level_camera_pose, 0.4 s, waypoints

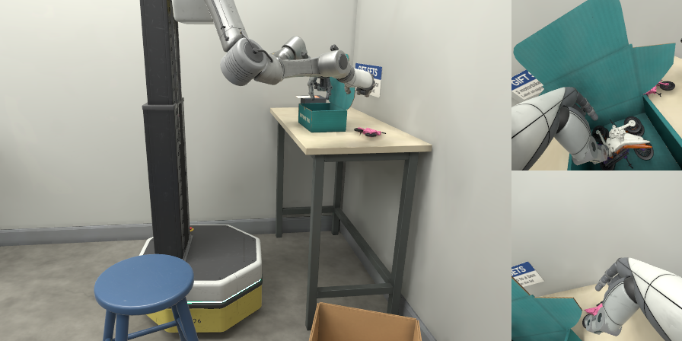R 379 170 1504, 9 57 81, 99 1 -12, 32, tips 13 17 134, 16 84 135, 7 47 80, -11 44 71. L 276 221 1727, 5 99 -14, -94 0 -35, 32, tips 13 -17 134, 17 -85 135, 7 -47 79, -11 -44 70. Base. Camera 1129, 0 30 95, 100 0 0
R595543626509557581599501488032t500500500i500500500m500500500r500500500 L569555682505599486406500465032t500500500i500500500m500500500r500500500 B500500500

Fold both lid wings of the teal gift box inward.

R594542626509557581599501488032t500501500 L565546718522580445407500463033m500500501r500501501
